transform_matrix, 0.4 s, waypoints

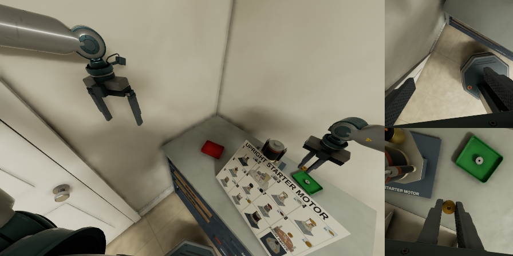R 570 -443 1048, -1 0 -100, -55 -83 0, 23. L 469 371 1290, 0 0 -100, 0 -100 0, 128. Base. Camera 136 17 1611, 72 16 -68, 21 -98 0
right matrix: 0.834 -0.551 -0.006 0.570 -0.551 -0.835 0.003 -0.443 -0.007 0.001 -1.000 1.048; gripper: 0.023
left matrix: 1.000 0.000 -0.002 0.469 0.000 -1.000 -0.001 0.371 -0.002 0.001 -1.000 1.290; gripper: 0.128
base: 0.000 0.000 0.000

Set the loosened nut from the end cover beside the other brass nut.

right matrix: 0.467 -0.884 -0.005 0.550 -0.884 -0.467 0.005 -0.455 -0.007 0.002 -1.000 0.953; gripper: 0.000
left matrix: 1.000 0.000 -0.001 0.469 0.000 -1.000 -0.001 0.371 -0.001 0.001 -1.000 1.290
